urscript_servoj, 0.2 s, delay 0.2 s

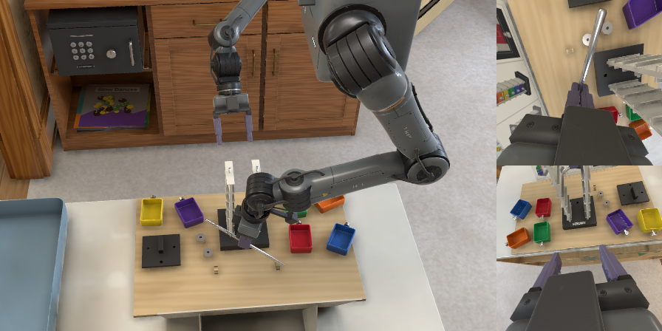R joints 1 54 -48 108 -46 -4 11, 244 -132 156, -5 71 -71, 100 7 0, 74. L joints -37 -3 0 118 -11 -72 -12, 244 197 119, 16 -10 -98, -36 -93 4, 7. Torso joints 677. Base. Camera 352 1223 1449, -8 -69 -72, -100 9 1
servoj([0.0257, 0.9389, -0.8299, 1.8897, -0.7959, -0.0699, 0.1899]) # right
rq_move(54) # right
servoj([-0.6488, -0.0546, -0.0034, 2.0623, -0.1986, -1.2530, -0.2012]) # left
rq_move(237) # left
set_torso([0.677])
set_base([0.000, 0.000, 0.0000])

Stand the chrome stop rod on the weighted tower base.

servoj([-0.7484, -0.1356, 0.1597, 2.1098, -0.5553, -0.9440, -0.2227]) # left
rq_move(255) # left
